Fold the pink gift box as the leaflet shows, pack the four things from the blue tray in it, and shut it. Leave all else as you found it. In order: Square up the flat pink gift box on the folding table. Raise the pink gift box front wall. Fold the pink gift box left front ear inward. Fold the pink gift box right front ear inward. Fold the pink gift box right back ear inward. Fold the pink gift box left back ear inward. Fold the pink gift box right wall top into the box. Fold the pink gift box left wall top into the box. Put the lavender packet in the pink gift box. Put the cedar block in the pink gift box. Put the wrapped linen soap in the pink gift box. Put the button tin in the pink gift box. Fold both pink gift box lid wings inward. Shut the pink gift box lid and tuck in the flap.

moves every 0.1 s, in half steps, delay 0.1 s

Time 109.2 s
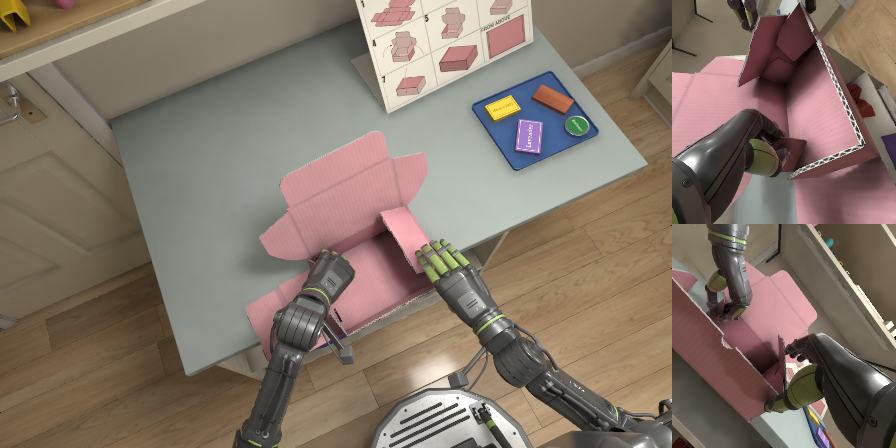C567 R528731320469566569448428546064t515515627i520592627m504595626r487597622l472598606e618744241 L478744322473589536430508429000t516451619i519440625m504443624r488447621l472444609e445724223

R492518510517482517500t502525496i500485500m500494500
R492518510515482517500t502524488i501474494m500478497r500490500l500492503
R492514510510488510500t502512493i501481495m500482498r500478500l500480503
Rt501500497i501491497m500489498r500479500l500480502
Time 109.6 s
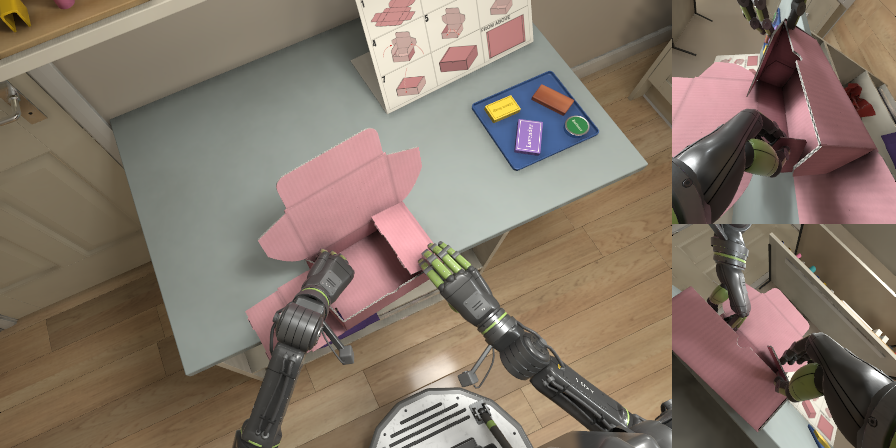C567 R527732321454554571453418532013t516542620i520567625m504574624r487585622l472586609e621743237 L477744322473589536431508429000t515451619i519440625m504443624r488447621l472444609e445724223

Rt500488503i500502500m500501501
Rt499490504i501499501m500497501r500489500l500490500
Rm500497501
Rt500497501i500498500
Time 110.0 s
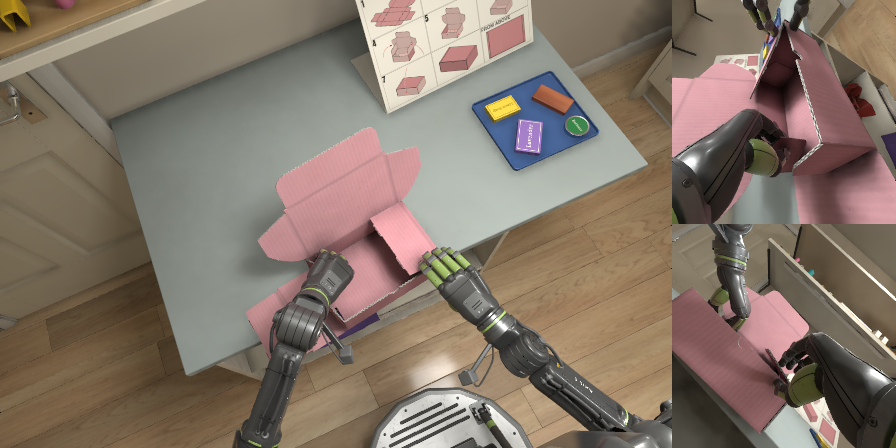C567 R526732321454553571453417531022t516532623i521568625m504571625r487567622l472569609e621743237 L477744322473589536431508429000t515451619i519440625m504443624r488447621l472444609e445724223

Rt500498500
Rt500498500i500499500
Rt500500501i501500500
Rt500499500i500501500m500502500r500502500l500502500
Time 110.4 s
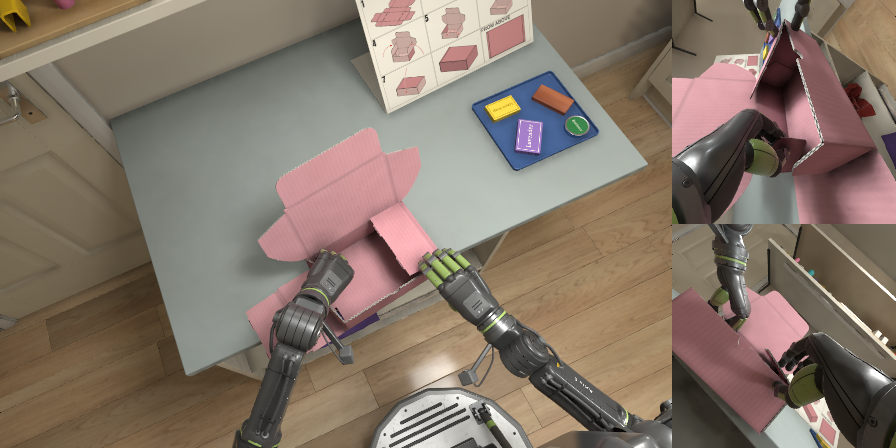C567 R526732321454553571453417531024t515530623i521568625m504570625r487566622l472568609e621743237 L477744322473589536431508429000t515451619i519440625m504443624r488447621l472444609e445724223

R498506506500498498500t500498500i500504500m500504500r500504500l500504500
R498506506500496498500t500492500i500506500m500506500r500509500l500509500
Rt500489501i501506500m500503500r500508500l500508500
R496504506498498498500t500489501i501504500
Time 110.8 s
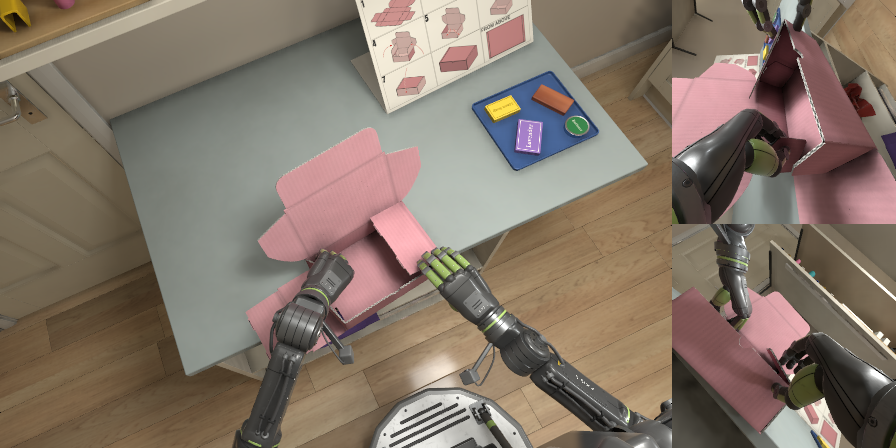C567 R526733321453553570452418530037t515523624i521575625m504575625r487574622l472576610e622743238 L477744322473589536431508429000t515451619i519440625m504443624r488447621l472444609e445724223

R496502504500496498500t499491500i501502500
hold
R498502504500498500500t500498500
R496502504500498500500t500506500i500499500m500499500r500496500l500496500
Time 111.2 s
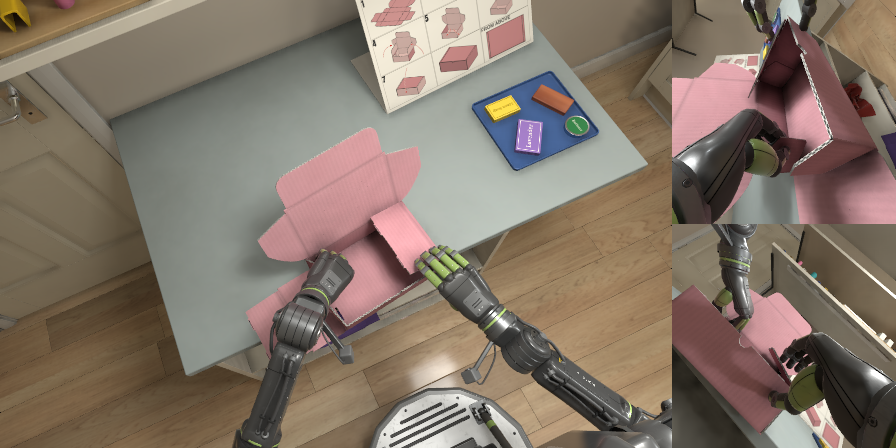C567 R526733321452553570451418529046t515515624i521577625m504575625r487576622l472578609e623742240 L477744322473589536431508428000t515451619i519440625m504443624r488447621l472444609e445724223

R496502502500496498500t501510500i500497500m500498500
R496502502500496498500i500496500
Ri500495500r500498500l500498500
R498502504500496500500m500498500r500497500l500497500
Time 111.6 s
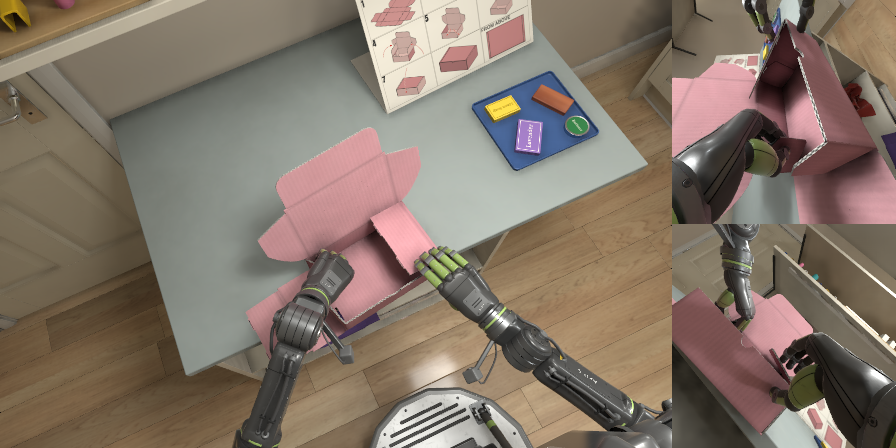C567 R526733321451553569450418528038t516522624i521576625m504573625r487572622l473574609e625742242 L477744322473589536431508428000t515451619i519440625m504443624r488447621l472444609e445724223

Rt499504499
Rt499504499i500495499m500497499r500498500l500498500
Rt499504499r500498500l500498500
Rt500504500m500499500
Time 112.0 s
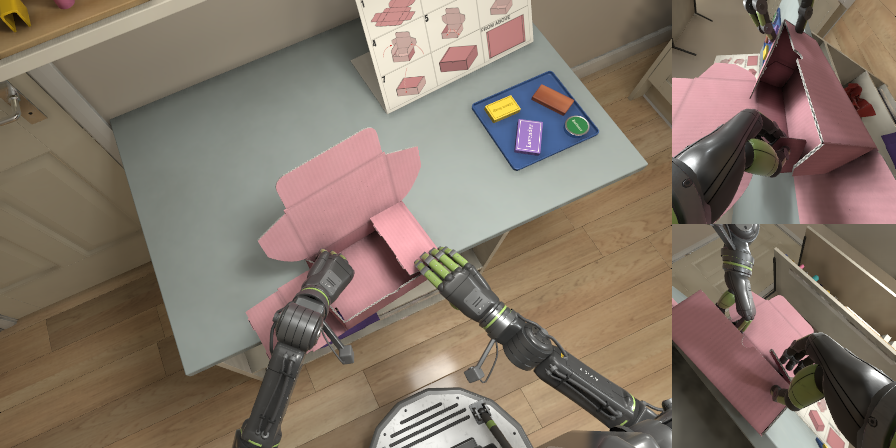C567 R525733321450553568450418527033t515524624i521575625m504570624r487568622l473571610e626742243 L477744322473589536431508428000t515451619i519440625m504443624r488447621l472444609e445724223

Rt500502500i500497500
hold
R496500504498500496500t501500500m500501500
R494500508495500486500t500498500i500499500m500502500r500503500l500503500
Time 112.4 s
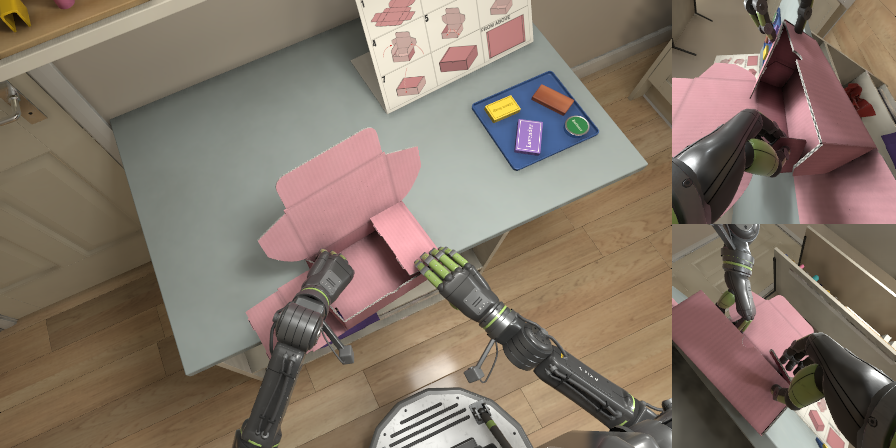C567 R525733321450554568449419527033t515524624i520575625m504571625r487568622l473570610e626742244 L477744322473589536431508429000t515451619i519440625m504443624r488447621l472444609e445724223

R492500510489500473500t500494500i501502500m500505500r500508500l500507500
R491504512486502467500t500492500i501504500m500507500r500510500l500510500
R491506512484502465500t500493500r500508500
R491506512484500465500t500495500
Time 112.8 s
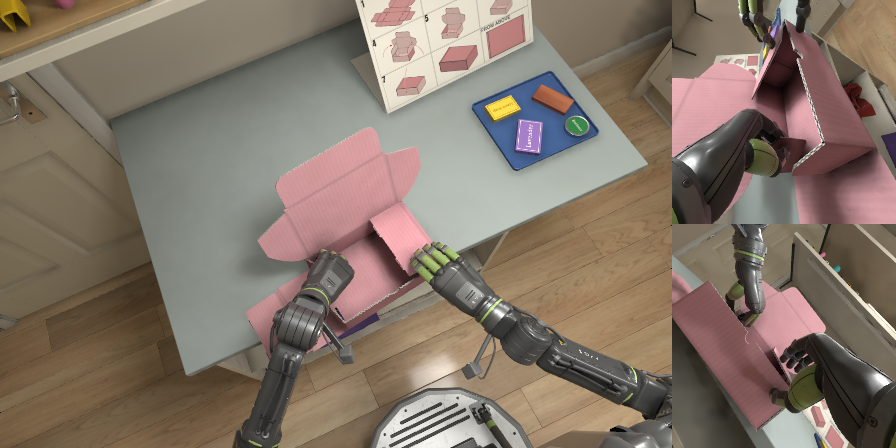C567 R524734322464569563433434534046t515517624i521579625m504577625r487577622l473579610e628739263 L477744322473589536431508428000t515451619i519440625m504443624r488447621l472444609e445724223

R491506512484500465500t499496500
R491506512482502467500
R491504512479502469500e455488566
R493502514475506475500t499500500e449490558
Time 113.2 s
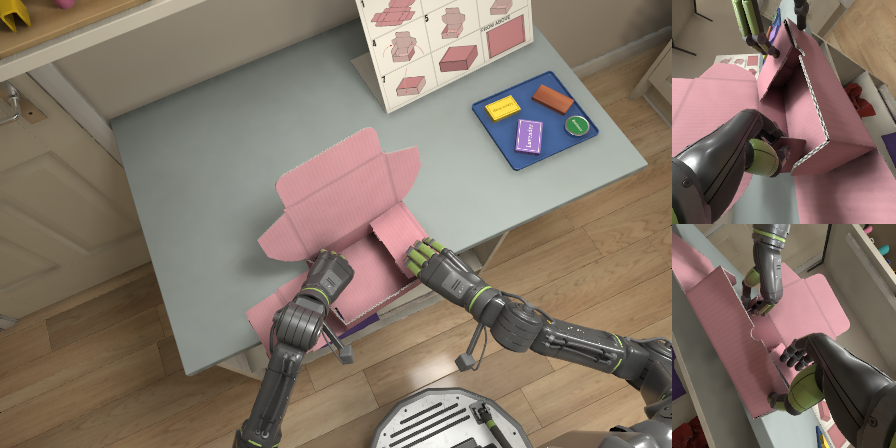C567 R523735323483583553420457541051t515513624i521579625m504578625r487579622l473580610e621736279 L477744322473589536431508428000t515451619i519440625m504443624r488447621l472444609e445724223

R495500514473512481500t500506500i500498500m500499500r500495500l500496500
R497498514471514483500t500510500i500496500
R497498514469514483500
R497498514469516483500t500507499m500498500r500497500l500498500
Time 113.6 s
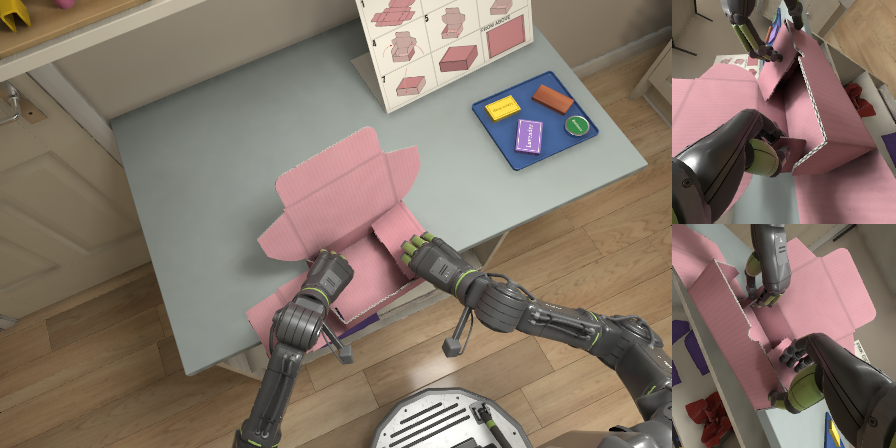C567 R523735325498594535419478554044t515518624i521577625m504578624r487574622l473576610e608735287 L477744322473589536431508429000t515451619i519440625m504443624r488447621l472444609e445724223

R497498514471514483500t500506499i500496499m500497500r500497500l500497500 L500530496
R499500512480510489500t500507499i500496500m500496501r500497500l500497500
Rt500505499i500498500
Rt500504499r500498500l500498500
